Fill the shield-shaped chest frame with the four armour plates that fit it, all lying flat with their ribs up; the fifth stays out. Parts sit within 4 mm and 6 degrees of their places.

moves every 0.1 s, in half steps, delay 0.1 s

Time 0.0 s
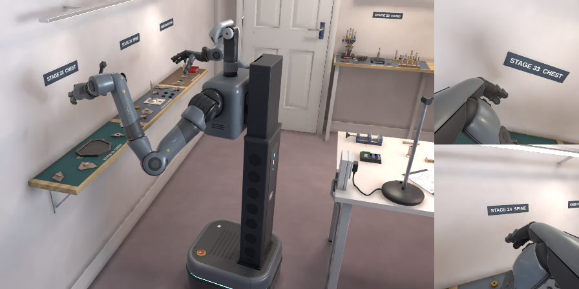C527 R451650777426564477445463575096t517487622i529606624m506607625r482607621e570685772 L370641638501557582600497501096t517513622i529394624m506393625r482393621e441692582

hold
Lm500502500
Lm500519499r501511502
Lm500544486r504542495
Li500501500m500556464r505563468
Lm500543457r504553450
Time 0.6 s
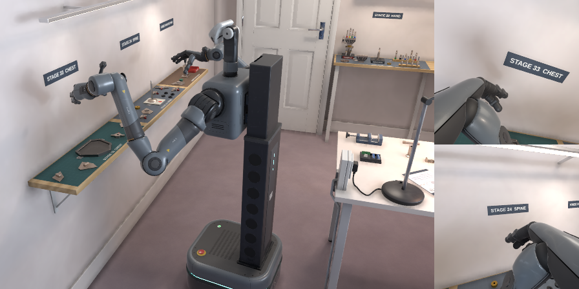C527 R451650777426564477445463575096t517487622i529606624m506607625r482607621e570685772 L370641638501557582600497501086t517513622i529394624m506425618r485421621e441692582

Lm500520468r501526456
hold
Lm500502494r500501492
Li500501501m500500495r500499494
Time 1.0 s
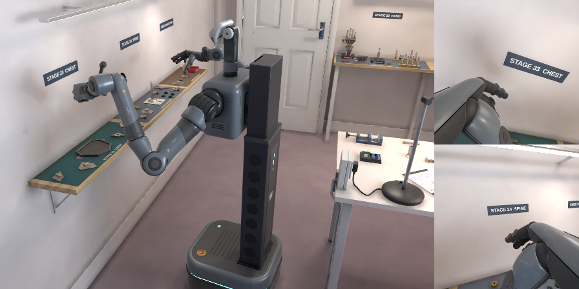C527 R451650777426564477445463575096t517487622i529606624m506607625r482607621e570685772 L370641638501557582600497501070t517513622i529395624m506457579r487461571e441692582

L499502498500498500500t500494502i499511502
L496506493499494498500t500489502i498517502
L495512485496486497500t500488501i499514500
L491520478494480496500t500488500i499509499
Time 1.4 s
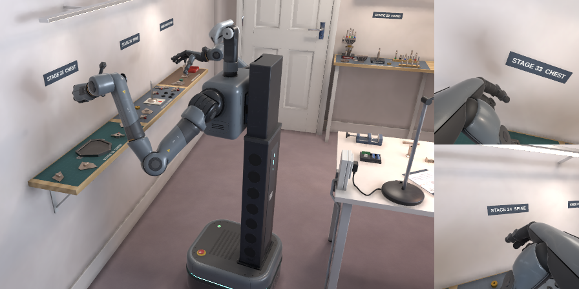C527 R451650777426564477445463575096t517487622i529606624m506607625r482607621e570685772 L370642637499557582600496504056t517505624i528408626m506456575r487460567e442692582

L488528470495474494500t500490500i499509500
L483534466494468492500t500488500i499512500
L482540464494466492500t500487500i499512500
L484544463494466492500t500489500i499512500
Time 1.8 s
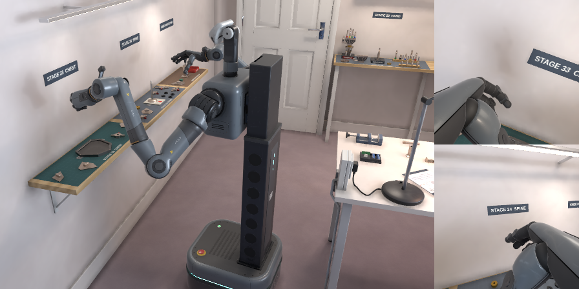C527 R451650777426564477445463575096t517487622i529606624m506607625r482607621e570685772 L365650629483562577595491529033t517489624i526423625m506456575r487460567e447694578

L484548463496464493500t500491500i499512500
L482552464498464492500t500493500i499510500
L482554464500466491500t500492500
L481558462502464490500t500490500
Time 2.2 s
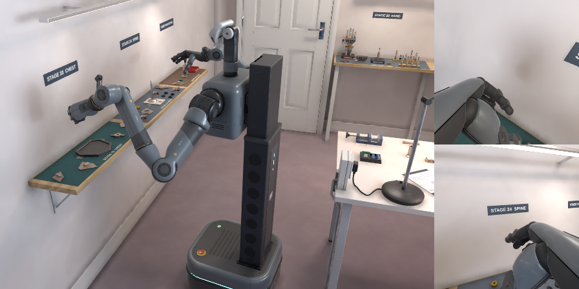C527 R451650777426564477445463575096t517487622i529606624m506607625r482607621e570685772 L362660622469564570586487550019t517481624i525434625m506456575r487460567e452697577

L482560464503464492500t500496499i499506498
L482562464501466493500t501484495i498518493m500500498r500500498
L482564464500464491500t500497500i500499500m500500501r500500501
L482566464500464491500t501492499i500504499m500500499r500500499
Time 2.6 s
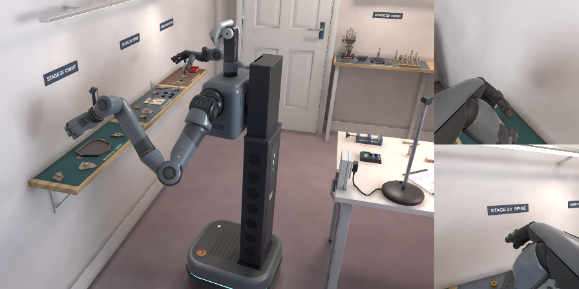C527 R451650777426564477445463575096t517487622i529606624m506607625r482607621e570685772 L357673613455565561569481570001t517468622i524446621m506456574r487460566e457701577

L483568466499466489500t501485496i499510496m500500497r500500498e513510503
L481568467498466487500t499501500i500497501m500500501r500500501e506506504
L481570467497466486500t499507502i501490503m500500502e499504507
L482570469497468484500r500500502
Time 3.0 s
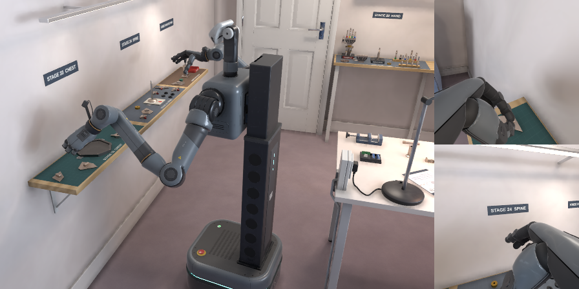C527 R451650777426564477445463575096t517487622i529606624m506607625r482607621e570685772 L353688605446570548546476586000t517463621i524446622m506456574r487460566e460703578

L483566470495470485500
L486556476496474487500
L489544483497480488500
L494530487496488493500
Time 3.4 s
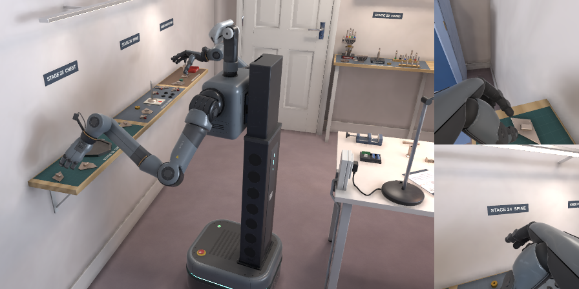C527 R451650777426564477445463575096t517487622i529606624m506607625r482607621e570685772 L349703599446577533523475594007t517471623i525437625m506456575r487460567e457704582

L496516493498492496500
L498506496499496498500
hold
hold
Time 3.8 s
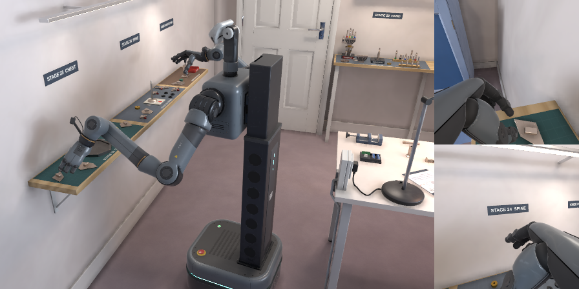C527 R451650777426564477445463575096t517487622i529606624m506607625r482607621e570685772 L348705598446579531519476595008t517471624i525437625m506456575r487460567e456704582

hold
L495504503
L487508506500502500500
L476516514
L469524518e480494510
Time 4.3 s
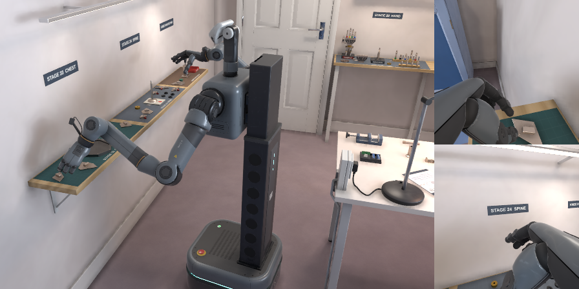C527 R451650777426564477445463575096t517487622i529606624m506607625r482607621e570685772 L346706599447579531520476595008t517471624i525437625m506456575r487460567e456704583

L465526519500502500500
L469526518
L478526513
L486524507
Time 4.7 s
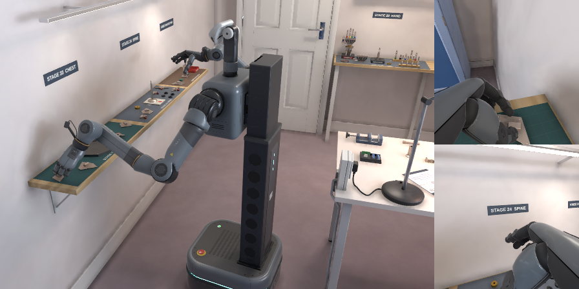C527 R451650777426564477445463575096t517487622i529606624m506607625r482607621e570685772 L339712603447579531521476595008t517471624i525437625m506456575r487460567e451703586

L495522503
L498518501
L500514500
L500508500
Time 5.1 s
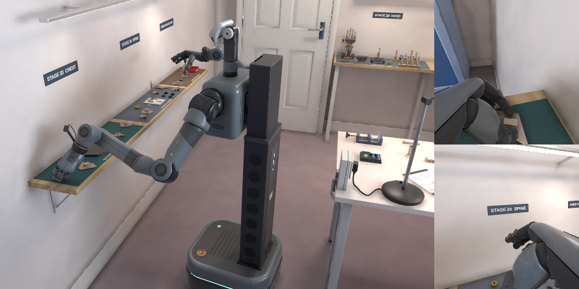C527 R451650777426564477445463575096t517487622i529606624m506607625r482607621e570685772 L338716604447579531521476595008t517471624i525437625m506456575r487460567e451704587

hold
L500506500502500499500
Lt500497500i500501500
Lt500495500i500503500
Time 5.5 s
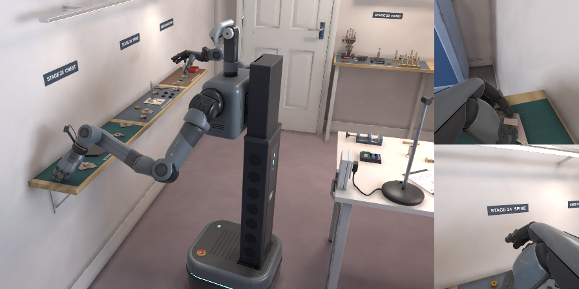C527 R451650777426564477445463575096t517487622i529606624m506607625r482607621e570685772 L338716603447578532521476595007t517471624i525437624m506456575r487460567e451704587

Lt500495500
Lt500495500i500503500
Lt500501500i500503501
Lt500501500i500503501
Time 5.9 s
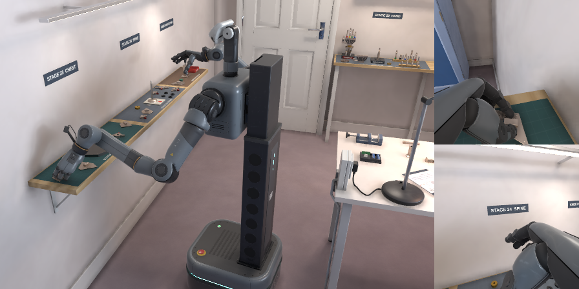C527 R451650777426564477445463575096t517487622i529606624m506607625r482607621e570685772 L338717603447578532521476595001t517466624i525440624m506456575r487460567e451704587

Lt500498499i500499500
Lt501492498i500504498m500500498r500500499
Lt501486496i499509496m500500497r500500497
Lt502485496i499512495
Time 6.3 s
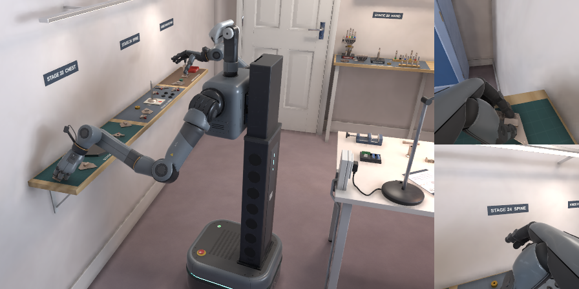C527 R451650777426564477445463575096t517487622i529606624m506607625r482607621e570685772 L338717603447578532521475595000t516465623i524442624m506456574r487460566e451704587

Li499512495m500500497r500500497
Lm500500497r500500497
Lt502487496m500500497r500500497
Lm500500497r500500497
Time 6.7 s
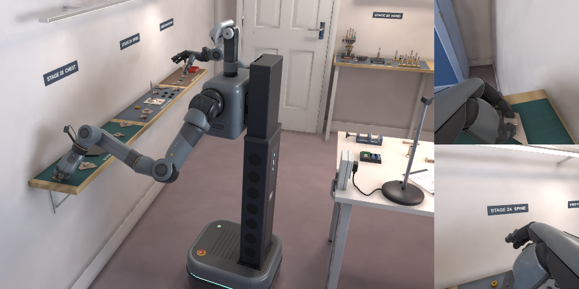C527 R451650777426564477445463575096t517487622i529606624m506607625r482607621e570685772 L338717604447578532521475595000t516464623i524442624m506456570r487460562e451704587

Lm500500497r500500497
L500502500
L500496500m500500497r500499497
L501488502
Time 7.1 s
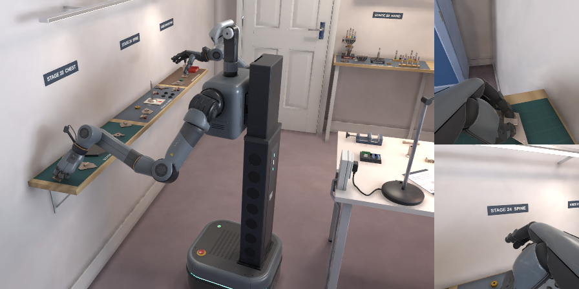C527 R451650777426564477445463575096t517487622i529606624m506607625r482607621e570685772 L338716604447579532520475595000t516464623i524442624m506456567r487460559e451704587

L502476504500504500500t502489496i499510496m500500497
L504466509500508500500t503494498i499506498m500499498r500499499
L509462518500514500500t503495499i499504499r500498499e497492488
L513464527500520500500t503494499i499506498e502492486
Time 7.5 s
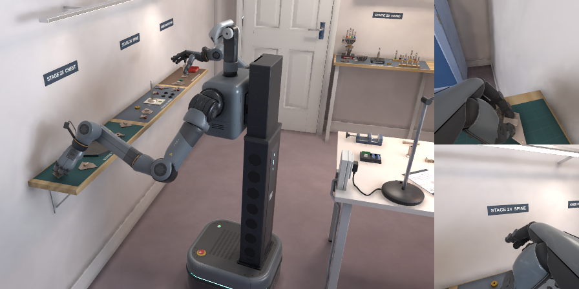C527 R451650777426564477445463575096t517487622i529606624m506607625r482607621e570685772 L339710606449579535526475593000t516464623i525442624m506455564r487458557e450703586

L519472538500528500500t503492498i500508497
L519476544500534500500t502490497i499510496
L521480548500538500500t502489497i499511496
L522482549500538500500t503487496i499512496
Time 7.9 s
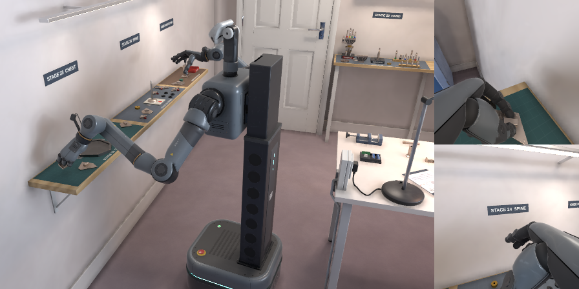C527 R451650777426564477445463575096t517487622i529606624m506607625r482607621e570685772 L343706614457579544544476586000t516464623i525442624m506455564r486457556e452703584

L524488548500538500500i499513495
L522490549500538500500t504487496i499514495
L522490549503536501500e505496488
L522492549503536501500
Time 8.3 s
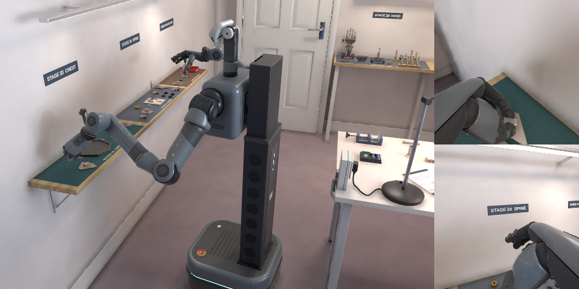C527 R451650777426564477445463575096t517487622i529606624m506607625r482607621e570685772 L348703625471579554567476570000t516464623i524442625m506455564r486457556e453703583

L522494549500536500500
L522496549500538500500
L520496550500538500500
L520498550502538499500
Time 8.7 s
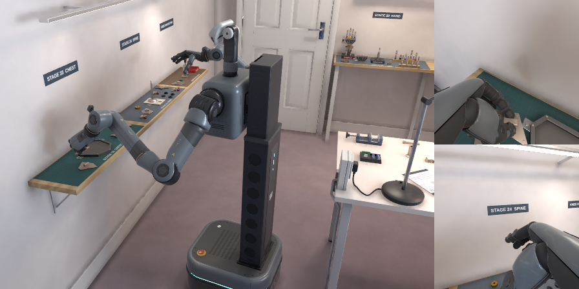C527 R451650777426564477445463575096t517487622i529606624m506607625r482607621e570685772 L354702638490579560586476546000t516464623i524442625m506455564r486457556e453702581

L520500550502536499500
L523504551500536500500
L523506551500536500500
L520508550502536499500
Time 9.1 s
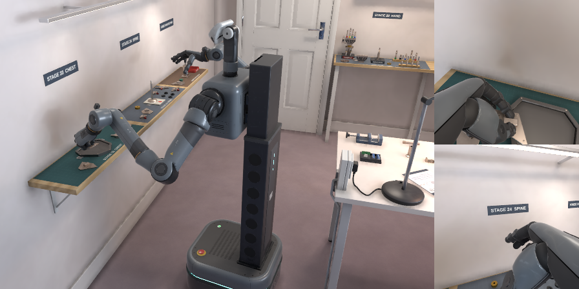C527 R451650777426564477445463575096t517487622i529606624m506607625r482607621e570685772 L359703648505579561594476524000t516464623i524442625m506455564r486457556e452701582

L517516543502532499500
L514524533501524502500
L511528522501516502500
L506528513500510500500
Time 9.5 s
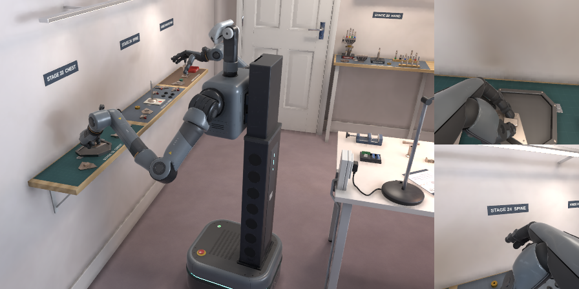C527 R451650777426564477445463575096t517487622i529606624m506607625r482607621e570685772 L363707656517579559597476503000t516464623i524442625m506455564r486457556e450701583

L503522505
L501516502
L499508498
hold
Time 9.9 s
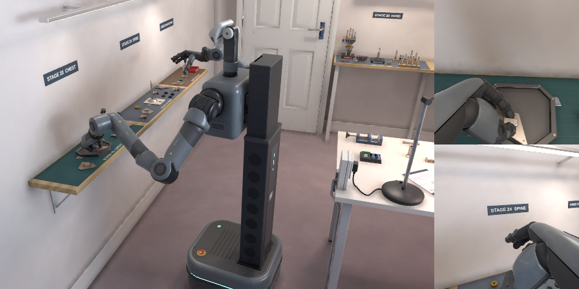C527 R451650777426564477445463575096t517487622i529606624m506607625r482607621e570685772 L364712657519579558597476500000t516464623i524442625m506455564r486457556e451702584

hold
hold
L502500499503498501500
L501502497503496501500
L499506498501494502500
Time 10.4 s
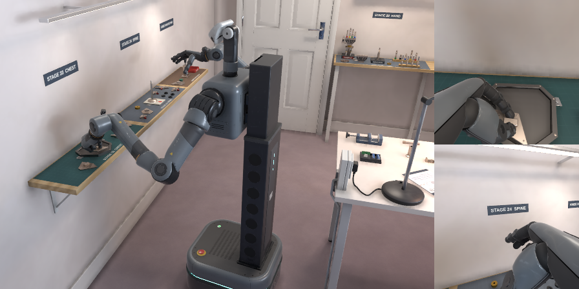C527 R451650777426564477445463575096t517487622i529606624m506607625r482607621e570685772 L364712657518578559597476502000t516464623i524442625m506455564r486457556e453703584

L499508498501494502500
L499510498
L500510500
L502510499t505486495
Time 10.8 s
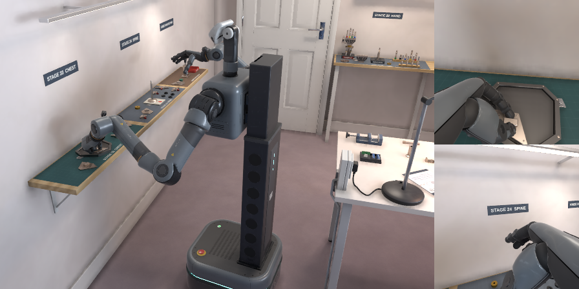C527 R451650777426564477445463575096t517487622i529606624m506607625r482607621e570685772 L363714657516578560597477504000t516464623i524442625m506455564r486457556e454704584

L503508496
L505504496
L503500496
L501500497i499513495
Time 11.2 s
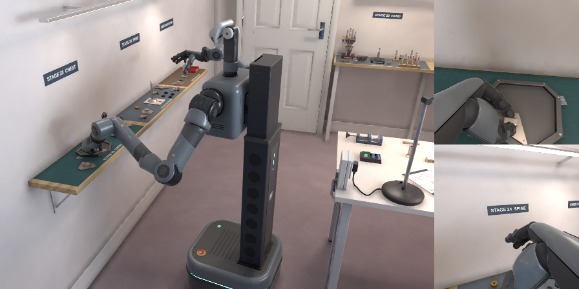C527 R451650777426564477445463575096t517487622i529606624m506607625r482607621e570685772 L364715656516578560597477504000t517463623i525442625m506455564r486457556e455704584

hold
hold
L501498497t502493498i500507498
L501496497t499500500i500501500
Lt500501500i500499500
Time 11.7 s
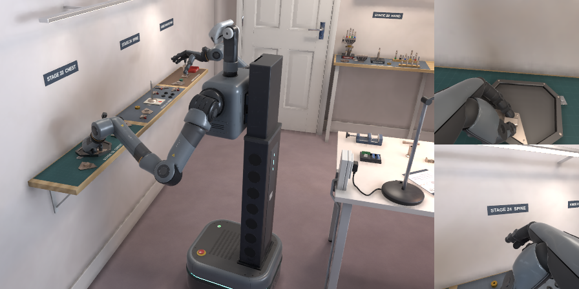C527 R451650777426564477445463575096t517487622i529606624m506607625r482607621e570685772 L364715656516578560597477504000t516464623i525441625m506455564r486457556e455704583

Lt500502500i500499500
L500494500t501502500i500499500
L500490500t500503500i500498499
L500482500t500505500i500496499m500501504r500501504
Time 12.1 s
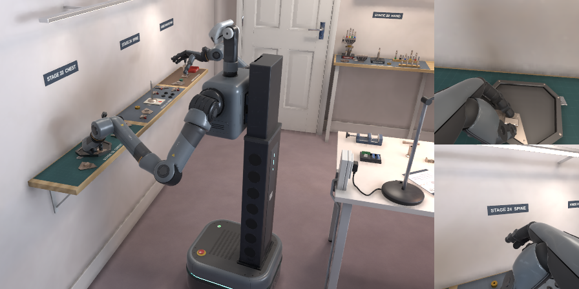C527 R451650777426564477445463575096t517487622i529606624m506607625r482607621e570685772 L364714656516578560597477504003t517466623i525439625m506455564r486457556e455704583

L502476499i500497499m500501507r500503506
L501472502i500499500m500502508r500503507
L501472502t500502500m500500506r500501506
L500480500m500500504r500500504
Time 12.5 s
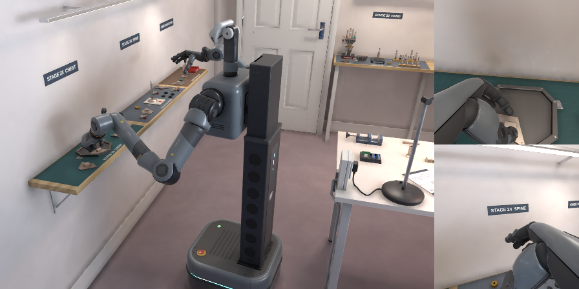C527 R451650777426564477445463575096t517487622i529606624m506607625r482607621e570685772 L364708656516578560597477504007t516470623i525436625m506457572r487460564e453703583

Lm500499503r500500503
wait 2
Rm500499500
Rm500485500r501492501
Rm500453486r503463497
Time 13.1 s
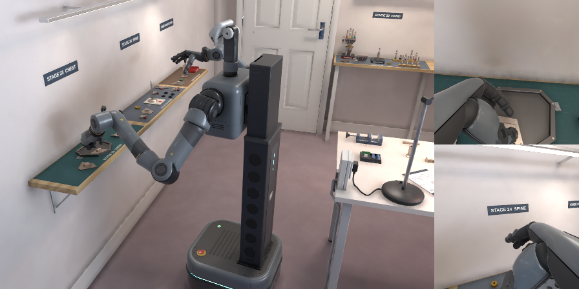C527 R451650777426564477445463575096t517487622i529606624m506606625r482607621e570685772 L364707656516578560597477504008t516471623i525436625m506456575r487460567e452702583

Ri500499500m500445466r505438472
Rm500457454r504445451
Rm500481464r502471455
Rm500494482r500493474
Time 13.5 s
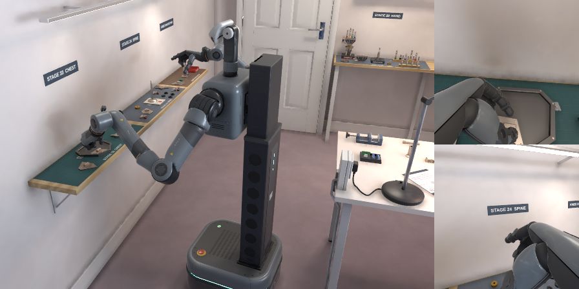C527 R451650777426564477445463575072t517487622i529605624m506547586r487542586e570685772 L364707656516578560597477504008t516471623i525436625m506456575r487460567e452702583

Rm500498494
Rr500500494
R499496498495498503500t500505502i499490502 L504496498502500499500
R496490495488496508500t500511502i498484502 L509492496504500498500
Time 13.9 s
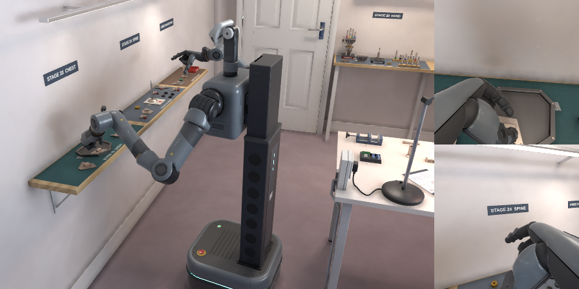C527 R451650777426564477445463575071t517487622i529605624m506544575r487539570e570685772 L364707656516578560597477504008t516471623i525436625m506456575r487460567e452702583

R490480494476494519500i499485501 L517484489508502498500
R486466489460490528500t500511501i499489500 L528472484513504496500
R488450488447484537500t500511500i499490500 L537464480518506491500
R491436491435482545500t500510500i499489500 L542458477522506489500
